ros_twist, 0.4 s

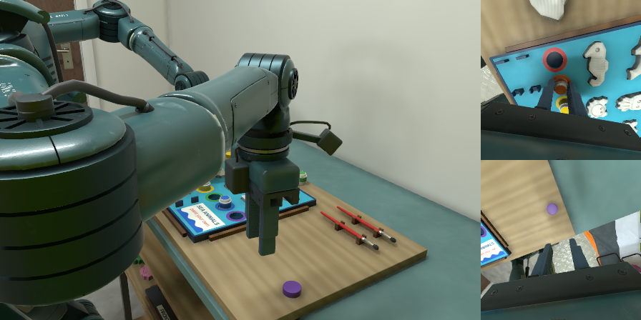R 295 -392 135, 0 0 -100, -26 -96 0, 33. L 424 3 48, 0 0 -100, 86 -51 0, 25. Base. Camera 3 -742 431, 55 75 -38, 81 -59 1

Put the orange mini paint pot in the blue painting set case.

right_twist: {linear: {x: 0.000, y: 0.000, z: 0.000}, angular: {x: 0.00, y: 0.00, z: 0.00}}
right_gripper: {position: 0.033}
left_twist: {linear: {x: 0.000, y: 0.000, z: 0.003}, angular: {x: 0.00, y: 0.00, z: 0.00}}
left_gripper: {position: 0.035}
cmd_vel: {linear: {x: 0.000, y: 0.000}, angular: {z: 0.000}}
